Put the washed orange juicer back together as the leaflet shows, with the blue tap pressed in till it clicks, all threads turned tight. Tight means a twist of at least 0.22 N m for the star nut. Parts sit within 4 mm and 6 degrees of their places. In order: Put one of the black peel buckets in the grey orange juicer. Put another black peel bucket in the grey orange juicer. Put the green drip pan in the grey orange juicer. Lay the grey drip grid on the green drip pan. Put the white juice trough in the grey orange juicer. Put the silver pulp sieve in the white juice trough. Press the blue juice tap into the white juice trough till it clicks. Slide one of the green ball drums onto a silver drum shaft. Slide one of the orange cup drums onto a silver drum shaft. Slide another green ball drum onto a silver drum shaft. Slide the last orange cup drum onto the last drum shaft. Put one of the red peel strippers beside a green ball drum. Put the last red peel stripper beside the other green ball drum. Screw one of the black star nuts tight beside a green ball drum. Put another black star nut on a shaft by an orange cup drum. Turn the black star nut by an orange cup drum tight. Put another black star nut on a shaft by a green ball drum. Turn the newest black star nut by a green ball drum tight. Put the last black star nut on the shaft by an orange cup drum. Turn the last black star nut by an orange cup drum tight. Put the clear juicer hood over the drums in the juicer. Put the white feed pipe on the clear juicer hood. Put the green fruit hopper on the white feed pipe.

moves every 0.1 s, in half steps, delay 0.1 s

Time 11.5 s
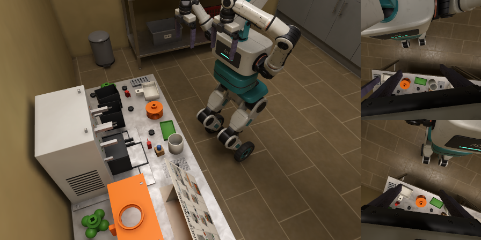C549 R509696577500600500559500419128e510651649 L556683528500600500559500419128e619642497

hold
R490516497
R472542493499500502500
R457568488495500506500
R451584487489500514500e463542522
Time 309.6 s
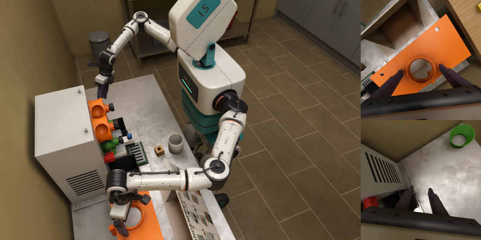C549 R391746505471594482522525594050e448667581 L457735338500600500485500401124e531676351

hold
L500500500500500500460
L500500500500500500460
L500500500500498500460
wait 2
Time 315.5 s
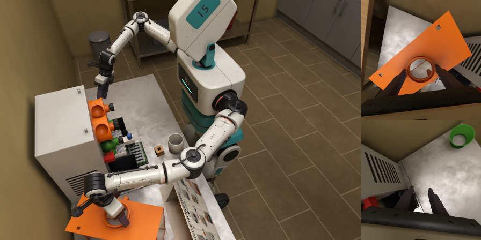C549 R391746505471594482522525594050e448667581 L444734339504600506424499565097e512676361

L502502501
hold
hold
hold
L500496500
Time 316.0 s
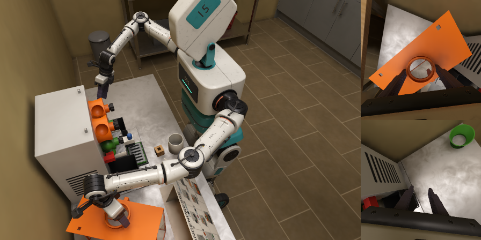C549 R391746505471594482522525594050e448667581 L444735340505600506424500565097e511676362

hold
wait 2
L500500500500500500527
hold
hold
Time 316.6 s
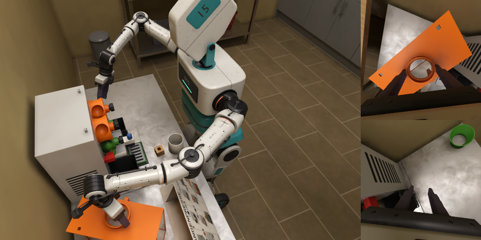C549 R391746505471594482522525594050e448667581 L444735339505600506424499565097e511676362

hold
hold
hold
L500490500
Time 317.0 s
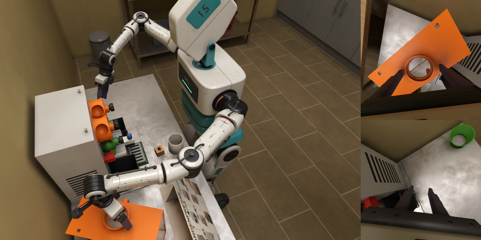C549 R391746505471594482522525594050e448667581 L444735339505600506424499565124e511676362

L500462500
L499438502497498501500
L499430508491494505500
L495430517481492509460
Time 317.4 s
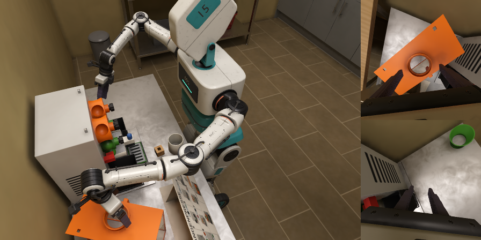C549 R391746505471594482522525594050e448667581 L444726340504600504423500564124e511673363

L496430529472486514460
L495430541467482516460e543466482
L495426557459480519460
L494422572453476521460
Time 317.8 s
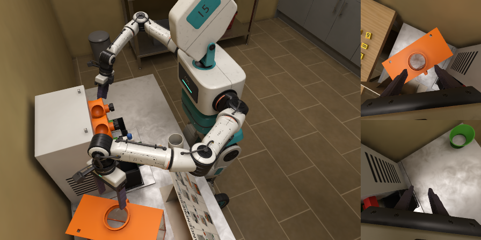C549 R391745505471594482522525594050e448667581 L443710347493598481416505555084e519666358

L494420583452474525462e491440525
L494422587450474524500e480410550
L497428586453476523500e472396573
L498436584456476520500e466400592
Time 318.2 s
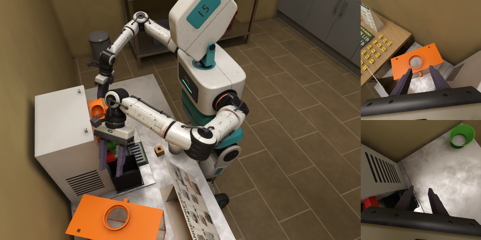C549 R391746505471594482522525594050e448667581 L442693365484581444407506536048e518652364

L497446571463480519500e468416597
L495456557469484515500e475434592
L496470540480488511500e483456573
L496480524489492506500e491472549
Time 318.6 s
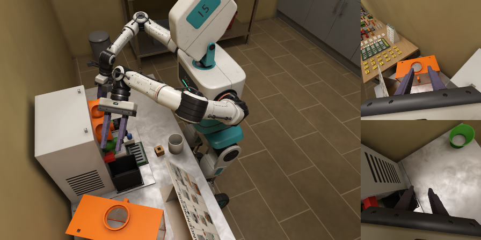C549 R391746505471594482522525594050e448667581 L441681380484560421402500520046e511632387

L498490510495498502500
hold
L500500500500500500500
hold
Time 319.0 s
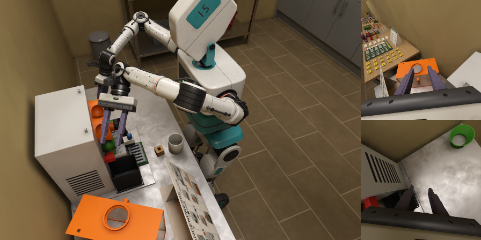C549 R391745505471594482522525594050e448667581 L441680381484557420402500519046e510630391

hold
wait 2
L499502497
hold
hold
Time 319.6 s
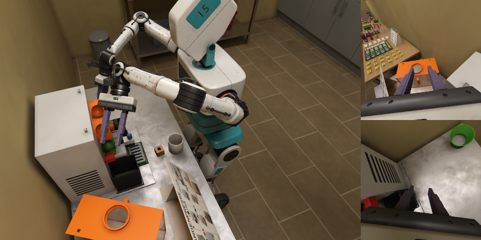C549 R391746505471594482522525594050e448667581 L441680381484557420402500519046e510630390

hold
B498500500
B489500500
L500498500 B475500500
B461500500
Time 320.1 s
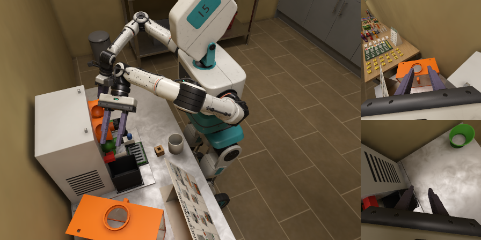C549 R392746505471594482522525594050e450667582 L442680382485558420402500519046e512630391

B450500500
B444500500
B445500500
B450500500
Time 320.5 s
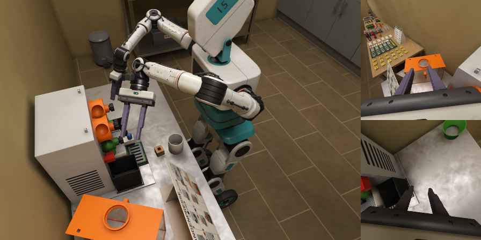C549 R414746515471594482522525594050e474667592 L464680391485557420402500519046e536630402

B460500500
B473500500
B489500500
hold
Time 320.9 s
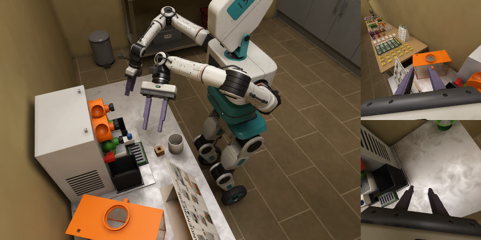C549 R429745522470594482522526594050e486667598 L479679398484557420402500519046e548630407

hold
hold
hold
hold
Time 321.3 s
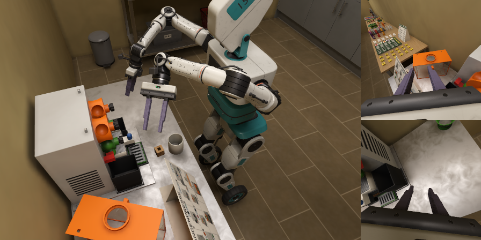C549 R428745521471594482522525594050e485667597 L477680397484557420402500519046e547630407

hold
L488528488e495500506
L476558476e486510507
L464582467e470530498
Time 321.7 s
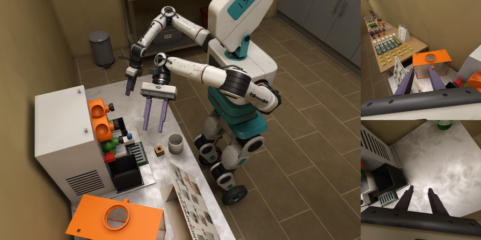C549 R428745521471594482522525594050e485667597 L476684396485557420402500519046e546631408

L456598461e459554484
L453608457e456568480
L451612457e457570488
L451612458e458570497
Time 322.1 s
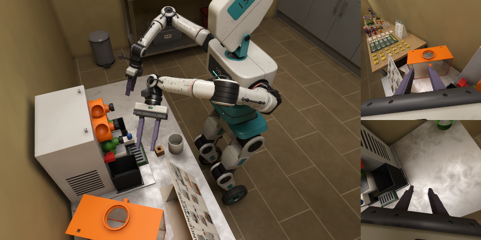C549 R428746521471594482522525594050e485667597 L466706387485558420402500519046e536645405

L450610460e459582493
L454604462e465596485
L459594460e474588490
L466578463e484568497
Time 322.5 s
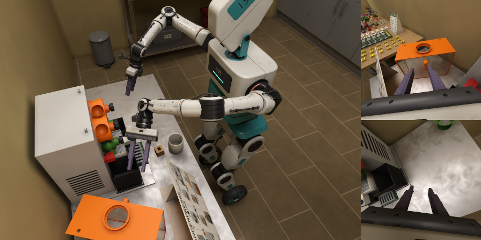C549 R428745521471594482522525594050e485667597 L457726380485557419402501518046e530659404

L474558471e489562495
L482538481e496544494
L490524487
hold
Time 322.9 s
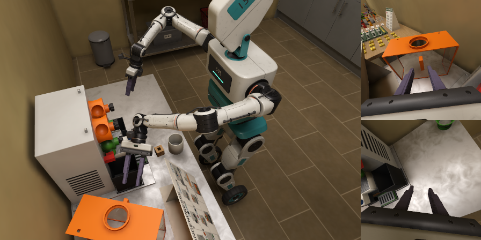C549 R428745521471594482522525594050e485667597 L451741372485558420402500519046e527674403

hold
hold
hold
L494514473
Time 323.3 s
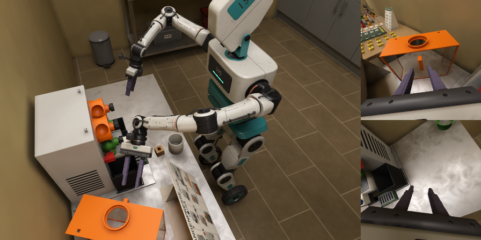C549 R428746521471594482522525594050e485667597 L451741372484557420402500519046e527674403

L490530449
L489538440
L488534444
Re500500500 L490530454500500500500e502540496
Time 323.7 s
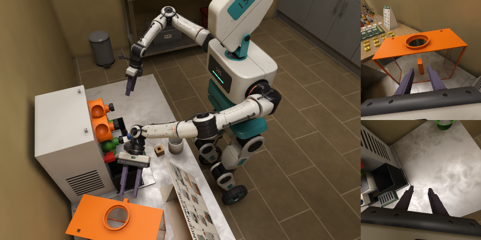C549 R428746521471594482522525594050e485667597 L448748360485558420402500519046e527680402

L493524466e502536496
L497514481
hold
hold
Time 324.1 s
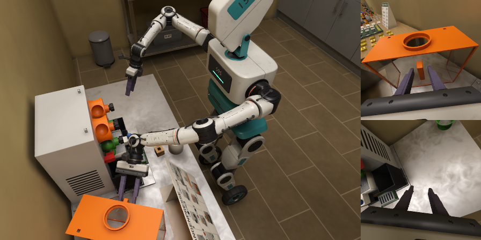C549 R428745521471594482522525594050e485667597 L447752356485558420402500518046e527685402

L500498500500500500460
L500500500500500500460
L500500500500500500460
hold
hold
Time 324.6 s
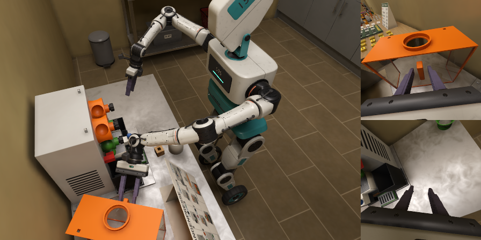C549 R428746521471594482522525594050e485667597 L447752356485558420402500519042e527685402

L500500500500500500469
hold
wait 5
L500470500
L500440500
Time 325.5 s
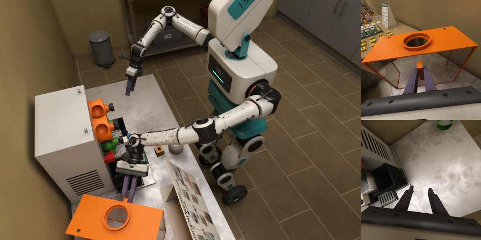C549 R428746521471594482522525594050e485667597 L448752356485558420402500519018e527684401

L499406497
L502394501
L500388500e509438495
L500392500e508440501
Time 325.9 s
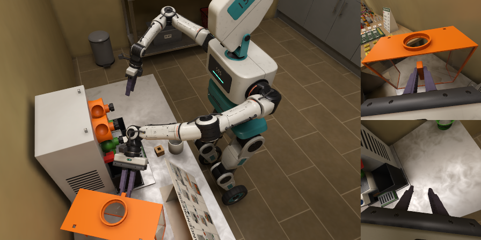C549 R428746521471594482522525594050e485667597 L448733356485559421402501519018e530672398

L500394500
L500396500
L500394500
L500394500
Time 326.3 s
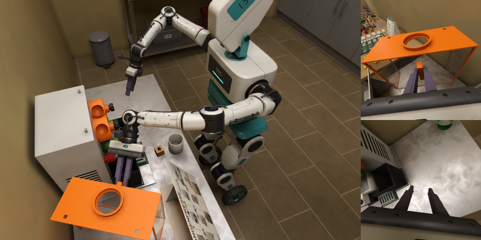C549 R428746521471594482522525594050e485667597 L448713356485559421402501519018e532664399

L497394501
L501398503497502503500e506456516
L521406512497512503500e539442480
L543416521495524502500e575436446
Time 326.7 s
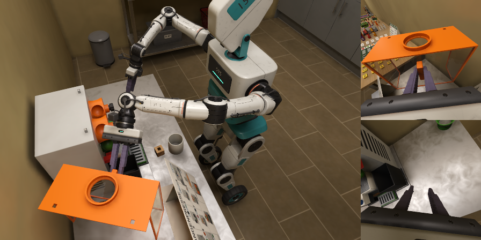C549 R428746521471594482522525594050e485667597 L448691356485559421402501519018e533655402

L562426532497532501500e601440431
L571432542499538502500e611452431
L574436550497540501500e613466439
L573438557497540501500e605478450
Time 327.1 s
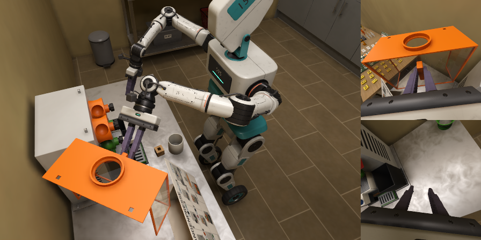C549 R428746521471594482522525594050e485667597 L462673364463558428411500546018e560641384

L570442564499540502500e597488460
L569446572499540502500e589496467
L564454583497540501500e576502477
L556462595497542501500e562504484
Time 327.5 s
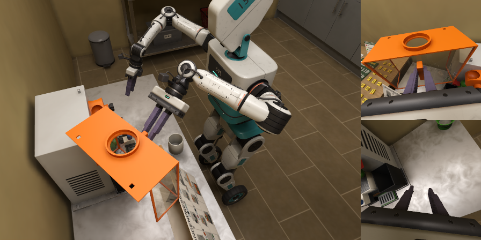C549 R428746521471594482522525594050e485667597 L477661378442558443430500571018e579640377

L542478606499542502500e547504488
L528494613498540504500e527502494
L511514614498534504500e501496503
L493528613499526502500e480488511
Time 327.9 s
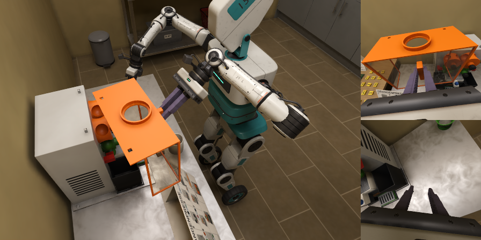C549 R428746521471594482522525594050e485667597 L486659401427558463455501589018e586640376

L481540607499516502500e454476525
L471548599e435470537
L464556591e424472547
L460560585e420480552
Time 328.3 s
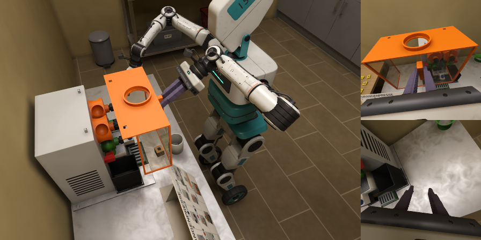C549 R428745521471594482522525594050e485667597 L481669423424558469463500593018e572634384

L455560581e417488555
L453560576e417494559
L453562571e419502560
L453560567e425510561
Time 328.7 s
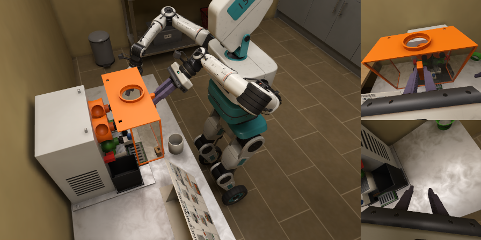C549 R428745521471594482522525594050e485667597 L471683441424558469463500593018e553633397

L460550556e439514554
L470538543e455514543
L481522529e471508531
L489510519
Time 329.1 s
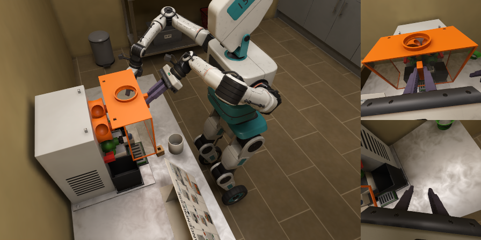C549 R428746521471594482522525594050e485667597 L463693452425558470463501593018e544635405

hold
L499498502
hold
hold
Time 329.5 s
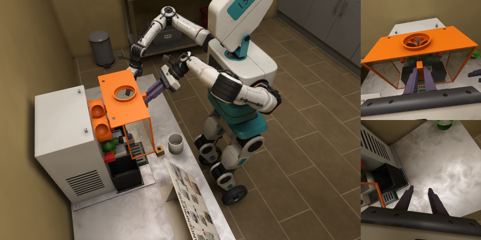C549 R428746521471594482522525594050e485667597 L461695454424558470463500593018e541636408

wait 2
L502494501498500505500
hold
L500494500
hold
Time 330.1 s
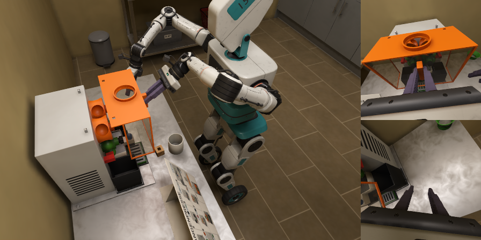C549 R428746521471594482522525594050e485667597 L461695454424557470463501593018e541636408

hold
hold
L478496490
L452496479
L432496470
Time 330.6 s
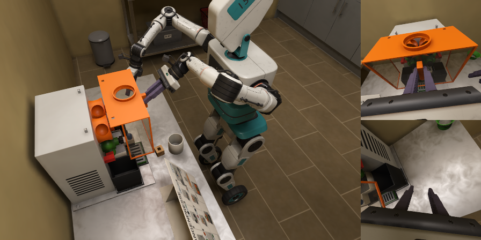C549 R428745521471594482522525594050e485667597 L458695453424557470464501593018e540637407

L424496469501500503500
L428494470
L439496475
L452498481
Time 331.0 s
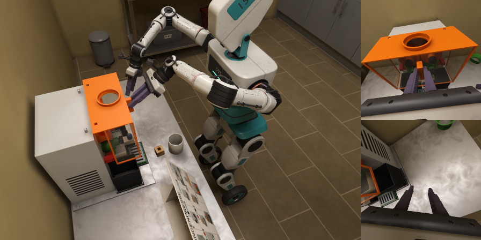C549 R428746521471594482522525594050e485667597 L442695446424558470463500593018e537642407

L464504486
L479510493e492506508
L493514497
L499512502
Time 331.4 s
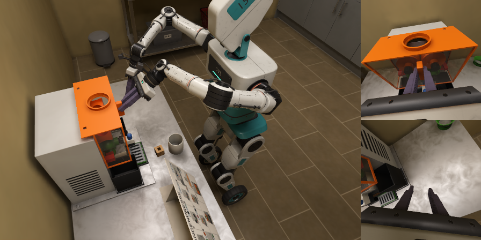C549 R428746521471594482522525594050e485667597 L435697443424558470463500593018e535645407

L500514500
hold
L501498498
hold
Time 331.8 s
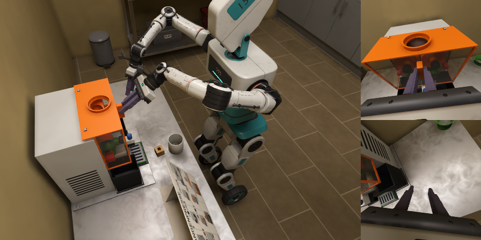C549 R428746521471594482522525594050e485667597 L435701443424558470464500593018e534646407

hold
L498502499
L498508499
L501510498
L501508498
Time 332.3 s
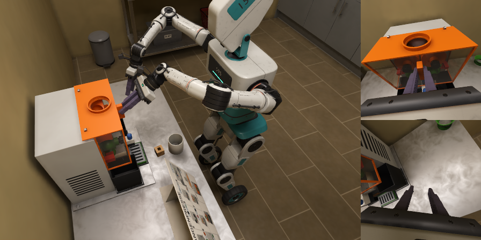C549 R428746521471594482522525594050e485667597 L435702443424557470464500593018e534646407

hold
hold
L502498501
hold
hold
L500496500499500502500
L502496501
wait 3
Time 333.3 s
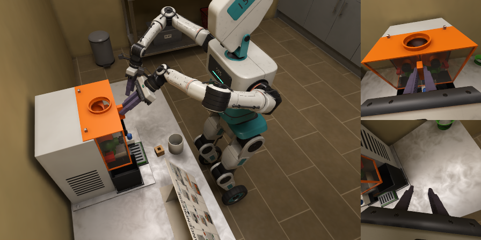C549 R428746521471594482522525594050e485667597 L435703443424557470464500593018e534647407

L500500500500500500514
hold
hold
hold
hold
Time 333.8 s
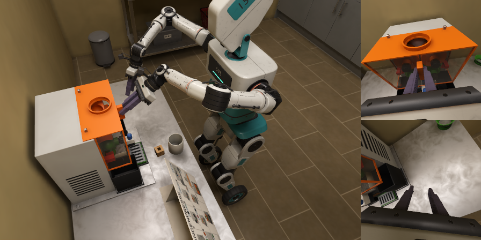C549 R428746521471594482522525594050e485667597 L435702443423557470464500593031e534647407

hold
L505498502
L523484508
L539470515
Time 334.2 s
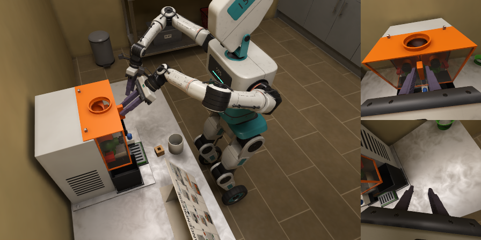C549 R428746521471594482522525594050e485667597 L437701444423557470464500593032e535645407

L551476518502506501500
L560494518501516503540
L570524516500530504540
L580552516501544507540
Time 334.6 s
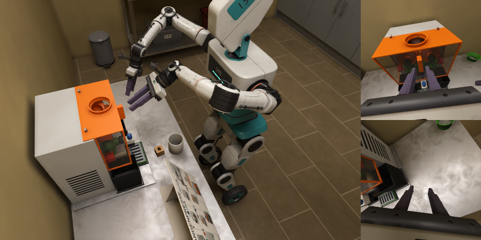C549 R428746521471594482522525594050e485668597 L451700448419555480476499597032e542643399

L585574516500552509540
L585584516500554509540
L582590517501554507540
L580594516503556508540
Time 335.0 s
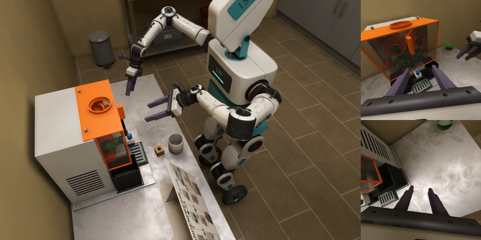C549 R428746521471594482522525594050e485668597 L469717451414549515516498599096e556658377

L579596515502556510500
L577598514500554509500
L572602515501550507500
L567602512501542507500
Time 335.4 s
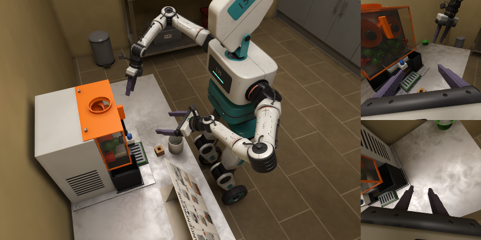C549 R428745521471594482522525594050e485668597 L486739455424543548553499585116e576680365

L560598507500524504500
L550590505
L539572506
L528556506
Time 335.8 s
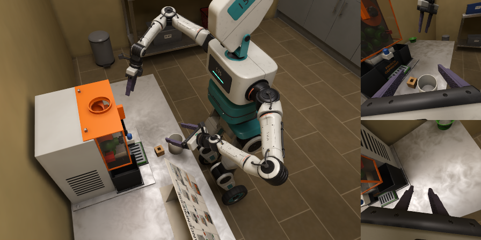C549 R428745521471594482522525594050e485668597 L497758456429542556562500579116e587697364

L516538503
L508522501
L504510502
hold
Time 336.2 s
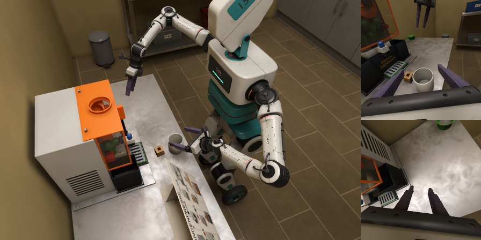C549 R428746521471594482522525594050e485667597 L499764457428542556562500579116e589702365

hold
L499504502
L492520508
L485540513
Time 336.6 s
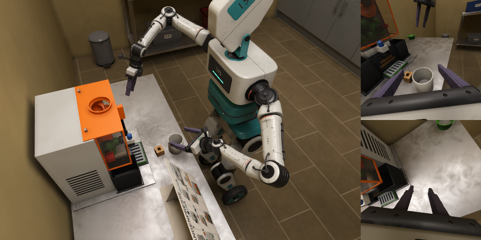C549 R428745521471594482522525594050e485667597 L499766457429542556562500579116e588704366

L482550516
L484554517500502500500
L485552515
L485546513
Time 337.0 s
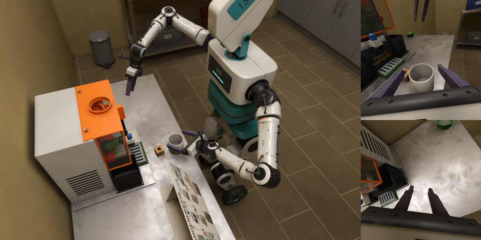C549 R428746521471594482522525594050e485667597 L495777461429542557563500578116e584714370

L487538510
L490530507
L496518505
hold
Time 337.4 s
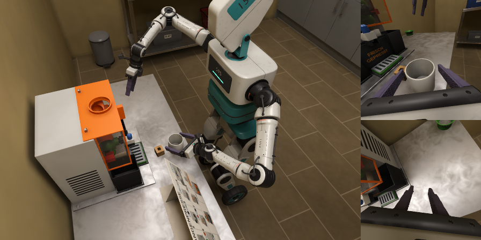C549 R428746521471594482522525594050e485667597 L493784463429542557563500578116e583720373

hold
L500498500501500498460
L500500500500500500460
L500500500500500500460
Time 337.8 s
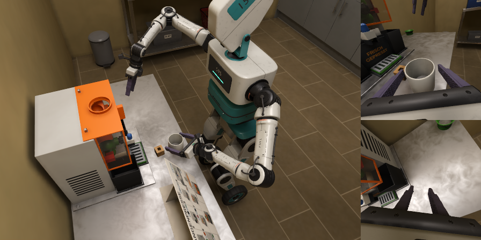C549 R428746521471594482522525594050e485667597 L493783463429542557563500578116e583720373

hold
L500500500500500500460
L500500500498500499460
L500500500498500499490
